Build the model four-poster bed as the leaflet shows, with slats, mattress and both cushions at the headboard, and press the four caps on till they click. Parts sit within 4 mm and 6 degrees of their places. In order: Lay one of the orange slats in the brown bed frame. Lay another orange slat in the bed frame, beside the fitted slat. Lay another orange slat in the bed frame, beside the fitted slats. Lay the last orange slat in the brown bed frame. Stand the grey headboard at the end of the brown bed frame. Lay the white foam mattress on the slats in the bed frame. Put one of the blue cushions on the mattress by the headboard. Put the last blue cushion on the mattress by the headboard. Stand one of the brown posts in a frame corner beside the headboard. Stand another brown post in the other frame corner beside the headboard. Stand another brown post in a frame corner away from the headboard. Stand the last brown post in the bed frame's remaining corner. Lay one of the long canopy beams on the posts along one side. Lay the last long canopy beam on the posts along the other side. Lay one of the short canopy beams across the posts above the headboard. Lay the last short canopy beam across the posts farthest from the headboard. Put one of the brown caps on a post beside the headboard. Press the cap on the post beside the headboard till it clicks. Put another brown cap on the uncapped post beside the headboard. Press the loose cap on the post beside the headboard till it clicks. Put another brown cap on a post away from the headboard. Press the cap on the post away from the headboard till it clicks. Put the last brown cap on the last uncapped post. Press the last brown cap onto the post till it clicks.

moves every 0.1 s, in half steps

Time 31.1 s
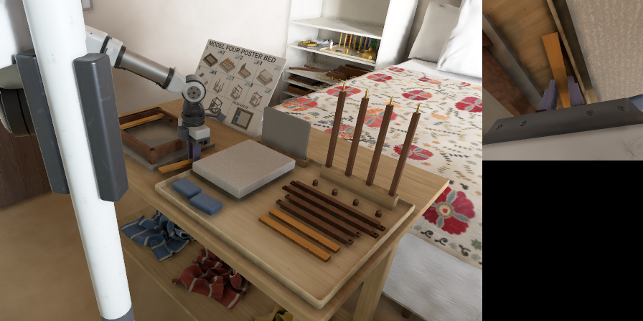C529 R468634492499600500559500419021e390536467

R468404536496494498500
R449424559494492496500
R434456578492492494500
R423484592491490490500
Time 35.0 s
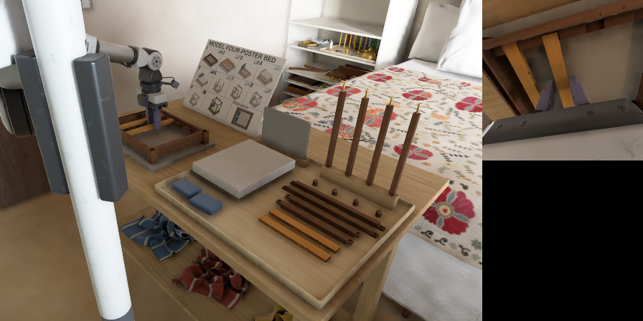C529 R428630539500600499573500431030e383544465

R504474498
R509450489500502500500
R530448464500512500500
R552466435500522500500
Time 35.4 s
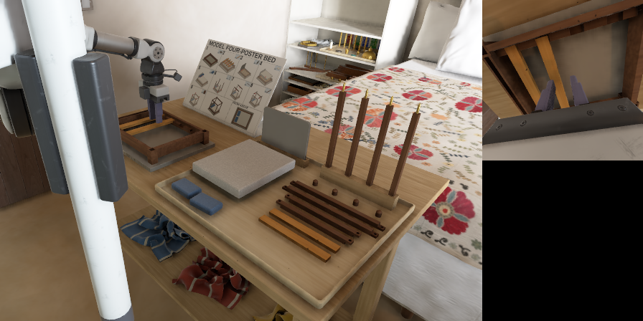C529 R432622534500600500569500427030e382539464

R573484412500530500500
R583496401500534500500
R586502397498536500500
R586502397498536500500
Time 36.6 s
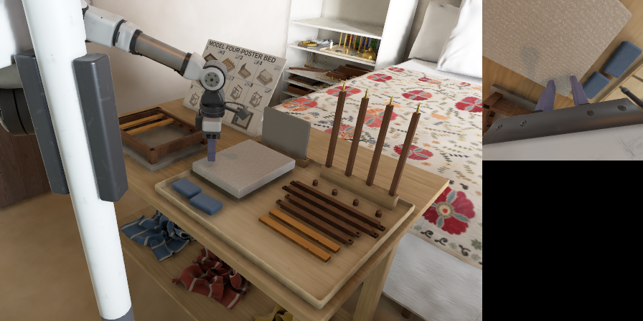C529 R485621471499600500500500400030e399530469

R586500397500536500500
R586502395498536500500
R586502397498536498500
R586500397500536498500
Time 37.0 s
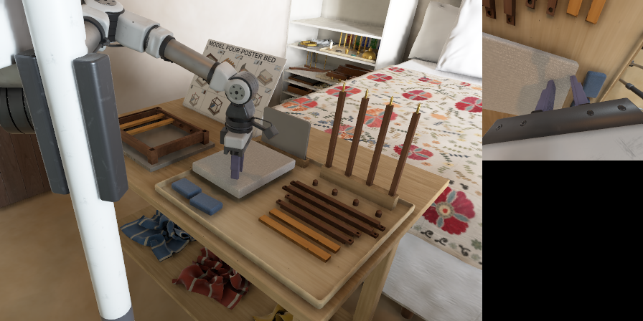C529 R503621450499600500474500404030e419531473

R586502397500536500500
R588502397500536500500
R588504397498536500500
R586504397498534500500
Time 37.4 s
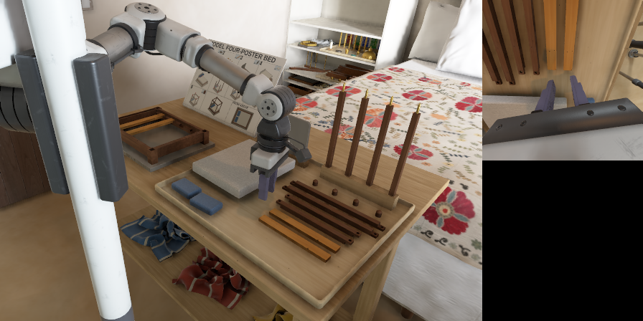C529 R521622429498600500450499414030e443534471

R585506399500534498500
R581506403500534498500
R562506424500526500500
R541504450500518500500
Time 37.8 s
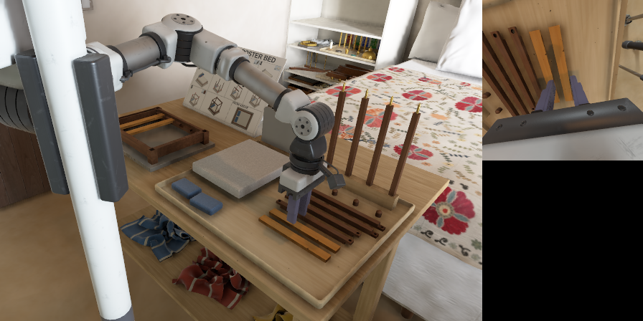C529 R535623412498600500434499425030e465538463

R525500473500510498500
R513500485
R506500494
hold
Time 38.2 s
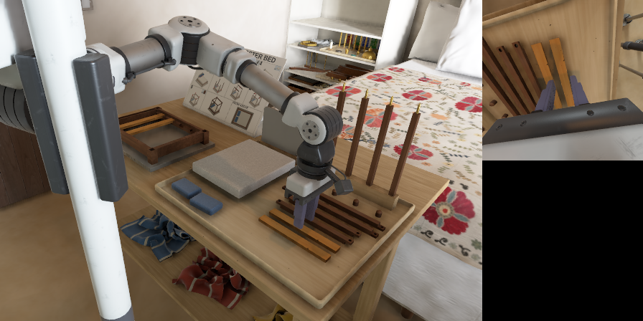C529 R538623408499600501431500428030e469539460

R500500500500502500500
hold
hold
R500524502
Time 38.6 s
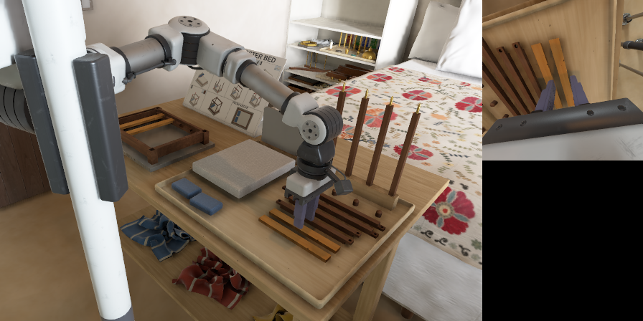C529 R538623408499600501430500429030e469539460

R500548502
R500562502
R500558500
R498544500
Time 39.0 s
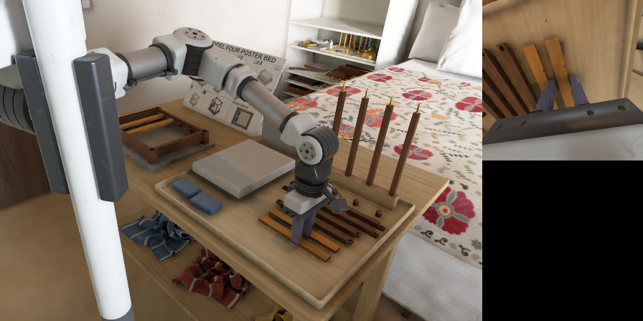C529 R538634409499600501430500429030e471545460

R500530500
R500514500
R500504500500498500500
hold
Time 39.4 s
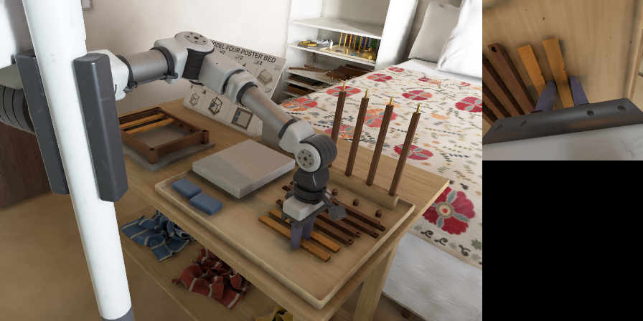C529 R538638408499600501430500428030e471547460

R500500502500500500481
hold
hold
hold
hold
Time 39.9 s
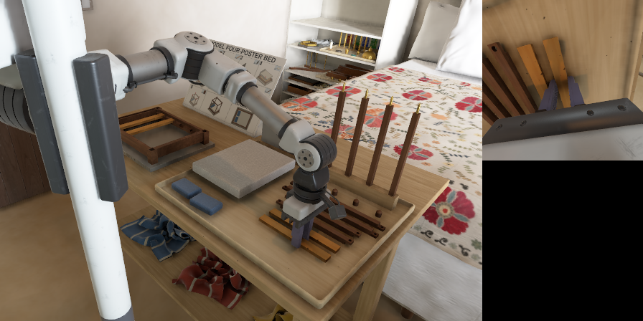C529 R538638409499600500430500428021e471547460

hold
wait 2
R498474502500498500500
R492448508500496500500
R476426529498488500500
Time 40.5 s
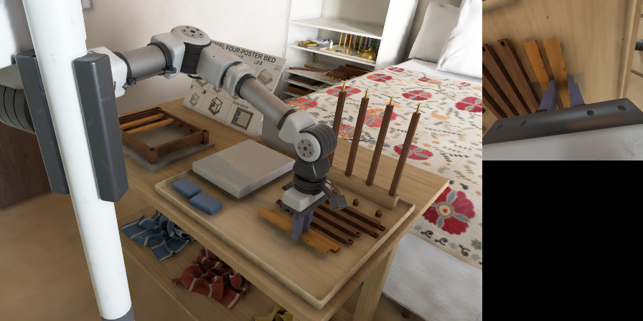C529 R537631410499600500432500427021e470544461

R457424552496480500500
R440438573496474500500
R429458586496468502500
R423478594494464502500
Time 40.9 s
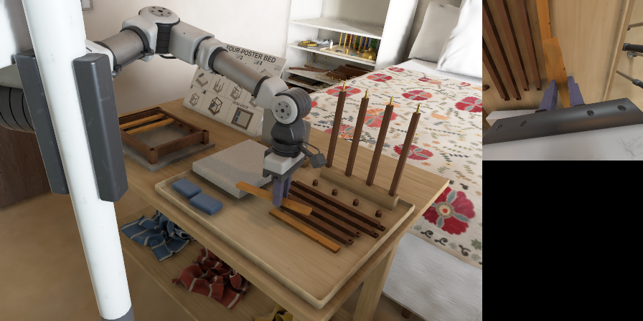C529 R524620426499600497448497415021e452535468

R419490597494464500500
R417498599494464500500
R417498601496462502500
R419500599496462502500
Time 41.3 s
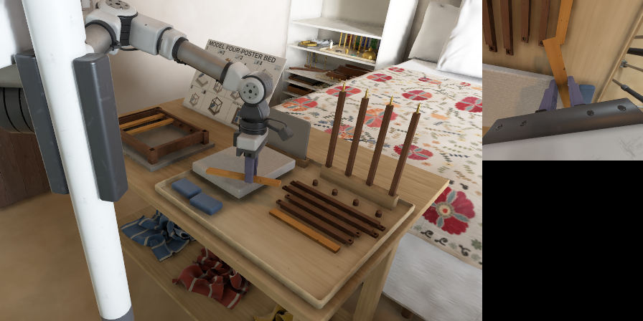C529 R507619446501600493473494404021e426533473

R419498599494464500500
R419498599494464500500
R419498601494462500500
R419498599496462500500
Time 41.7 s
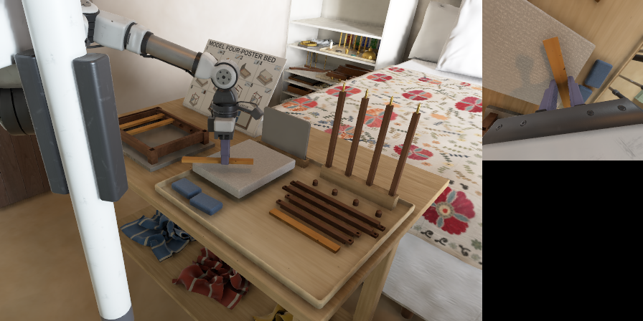C529 R491618467503599489499489401021e405533471

R419498601496464500500
R419498601496464500500
R419500601494462500500
R419500599494462500500
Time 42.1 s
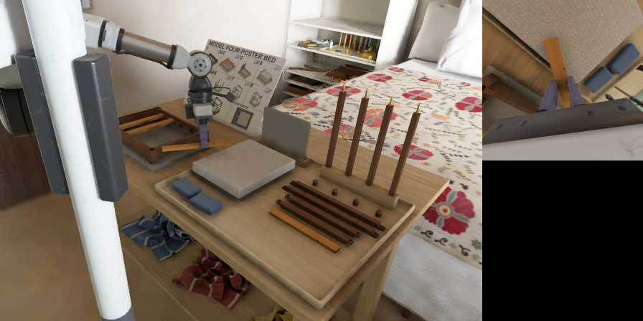C529 R476618485506599487522486403021e389534467

R419500599494462500500
R419500601496464502500
R419502601496464502500
R421502601496464500500
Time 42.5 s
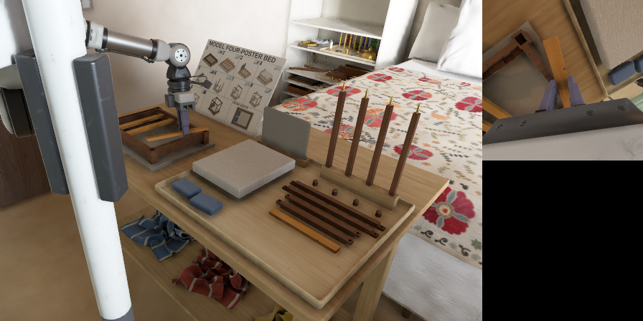C529 R457618508510598485550482415021e382536464

R419502601496462500500
R423502596496464500500
R429504588496468500500
R453512563498478500500
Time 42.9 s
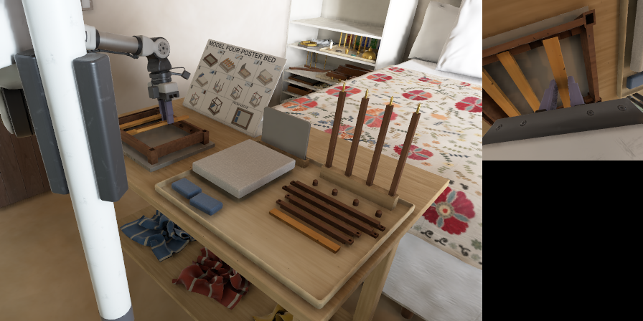C529 R442619527514598484569479430021e381540464

R476520533500488500500
R493518512
R498514504
R500506500500500500500
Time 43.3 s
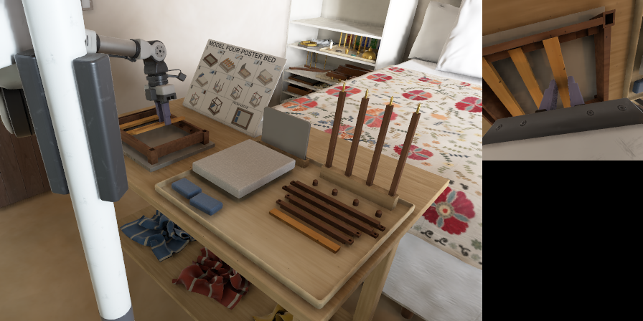C529 R440623529514598485571479432021e383543465

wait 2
R500500500
hold
R500506500
R502510498
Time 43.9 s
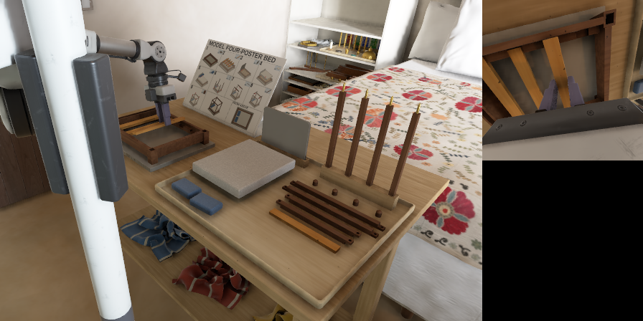C529 R440623529514598485571479433021e383543465

R502514498
R502518500
R500520500
R500518500
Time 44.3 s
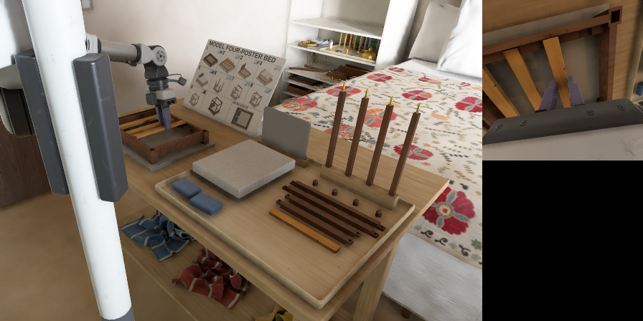C529 R440627529514598485571479433021e383545465

R496512504
R494506506502500502500
R496504504509500510500
R498506502515500517500
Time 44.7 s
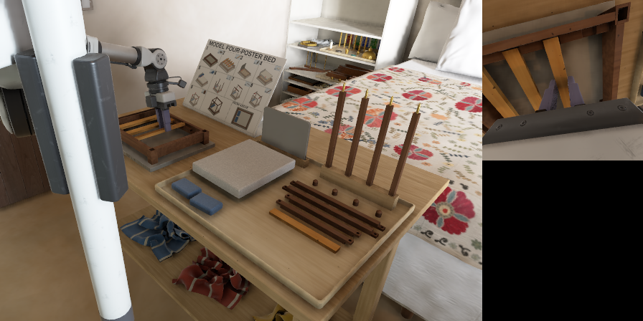C529 R440628530512598487571482432021e383545465

R500508500519500521500
R500508498519500519500
R500504498513500511500
hold
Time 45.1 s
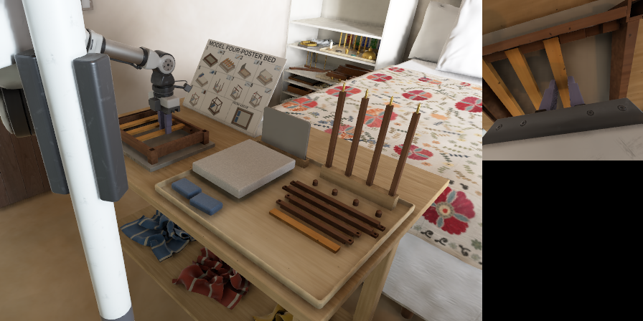C529 R439630530499600499572500431021e384540465

hold
hold
R500500500500500500510
R500500500500500500509
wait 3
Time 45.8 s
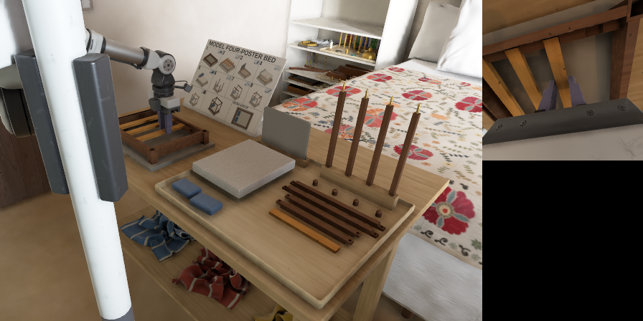C529 R439630529499600499572500431023e384540465

hold
hold
hold
R504476498
R510452491500504500500
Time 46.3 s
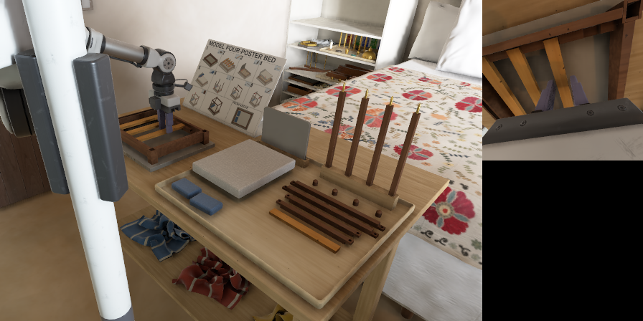C529 R440627529499600499572500431030e384539465

R530448466500514500500
R557464439500524500500
R578484418500532500500
R587496407500536500500
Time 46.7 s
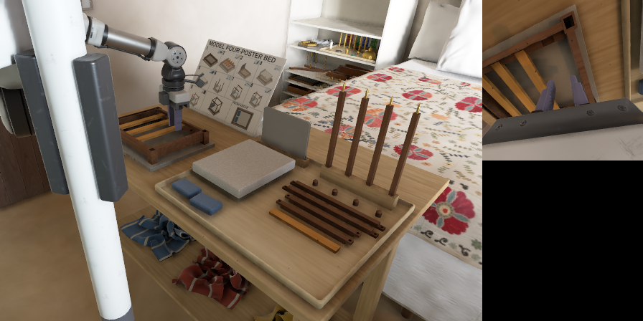C529 R452620516499600500558500419030e384532464

R591502401500538500500
R591502401498538500500
R591502401498538500500
R591502403498540500500
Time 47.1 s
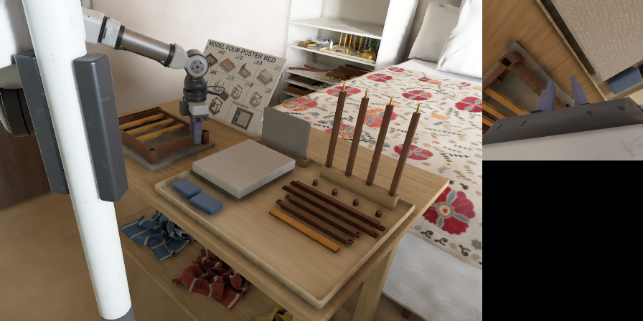C529 R471621496499600500534500406030e390530467

R591502403500540500500
R591502401500538500500
R589500401500538500500
R591500403498538500500
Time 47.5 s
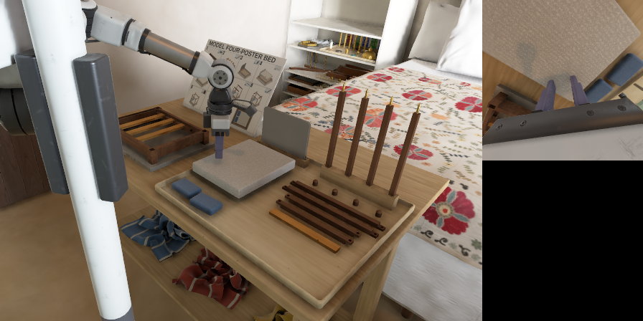C529 R490621475498600500507500400030e404530470

R591502403498538498500
R591502403500538498500
R589502401500540500500
R591502401500540500500
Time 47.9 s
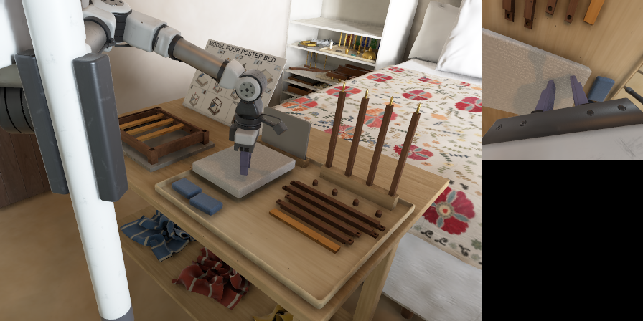C529 R506621458499600500482500402030e423531473

R591502403498538500500
R591502403498538498500
R591504403500538498500
R591506401500538500500
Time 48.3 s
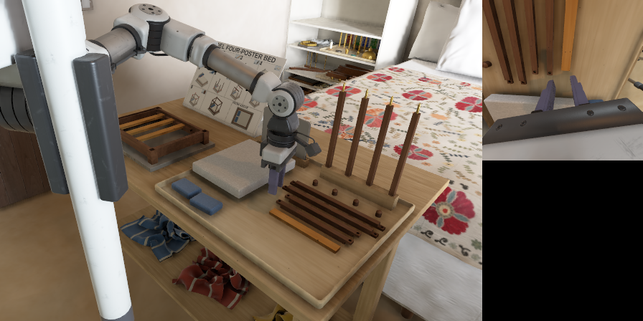C529 R527622435499600500453500412030e446535470

R589506405500538500500
R583506409500536498500
R564504430500528498500
R543502454500518498500
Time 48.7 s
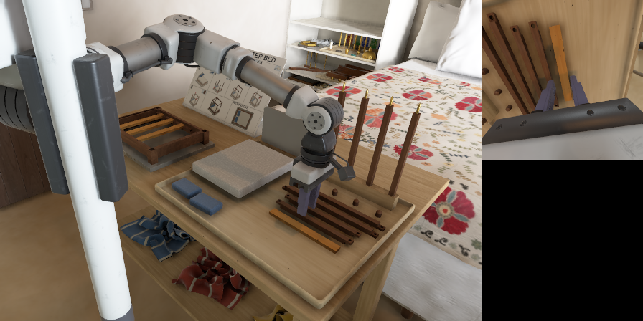C529 R543623419499600500434500425030e466538462

R525500475500510500500
R513500485
R506500494500502500500
hold
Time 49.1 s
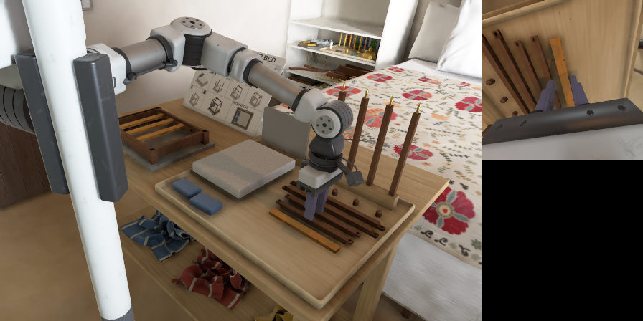C529 R545623416499600501431500427030e471539460

hold
R500526500
R500550500500500498500
R500562500
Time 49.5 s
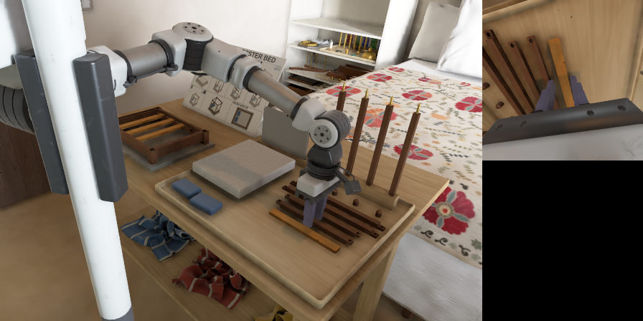C529 R545628416499600500431500427030e471542460

R500558502
R500544500
R500530500
R500514500
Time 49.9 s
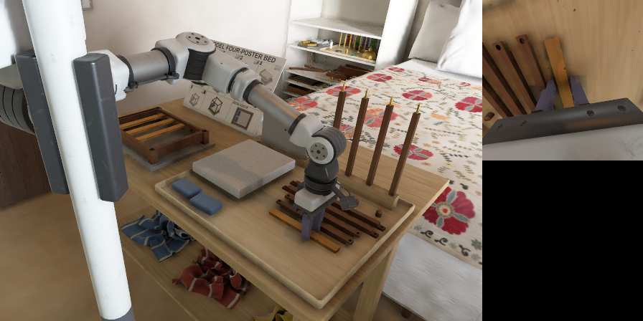C529 R545638416500600500431500427030e472547459

hold
hold
R500500500500500500481
hold
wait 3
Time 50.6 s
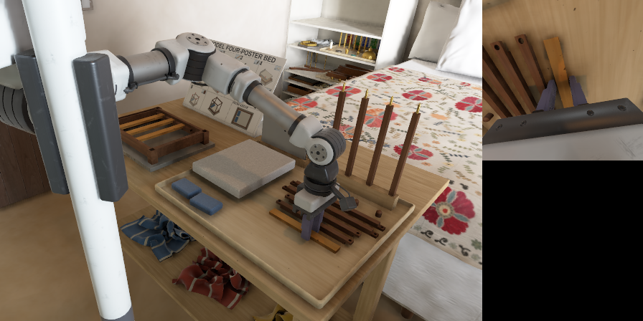C529 R545638416500600500431500427027e472547459

hold
hold
hold
R498474502
R492448508498496500500
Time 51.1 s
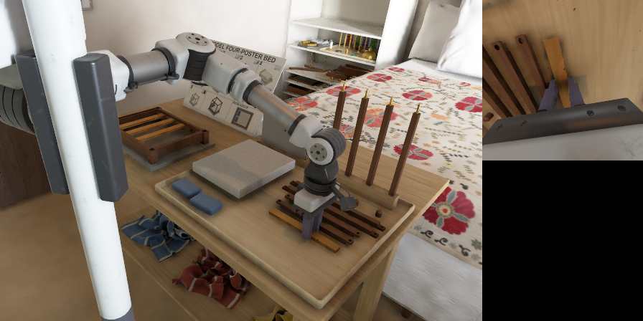C529 R545637416500600500431500427021e472546459

R475426525498488500500
R457422546498480500500
R440434567496472500500
R426458580494466500500
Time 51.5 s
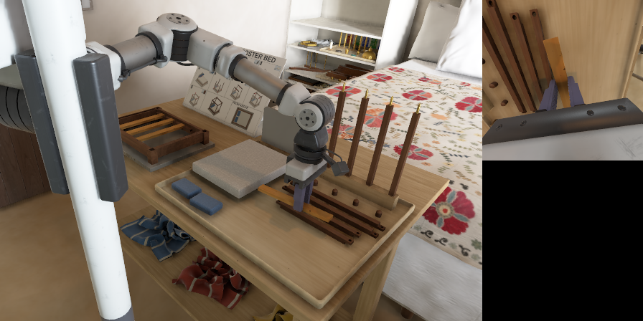C529 R539623423500600499439500421021e460537465

R419480589494462500500
R415492591494460502500
R415498593494458502500
R413500593494458500500
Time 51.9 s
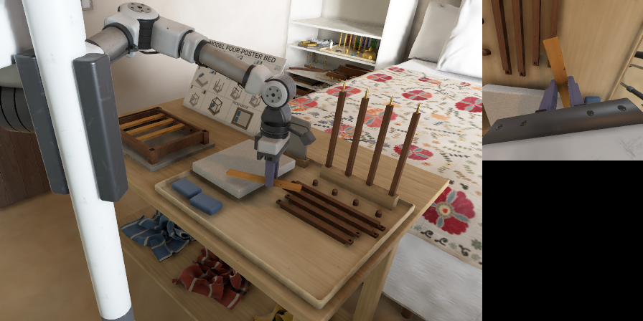C529 R520619443501600494467495406021e436534472

R413500595494460500500
R415500595494460500500
R415498595494460500500
R415498593494460500500
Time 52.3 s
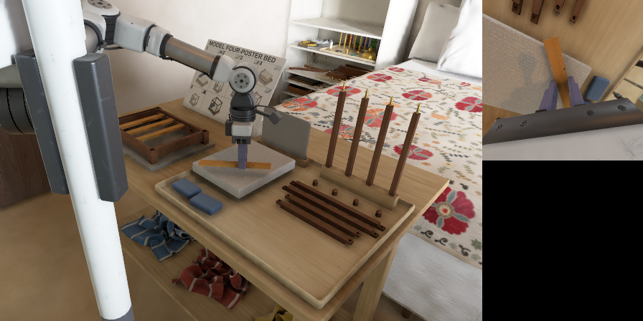C529 R502619463504599491495491401021e413533473

R415498593494460502500
R415500593494460502500
R415500595494458500500
R415500595494458500500
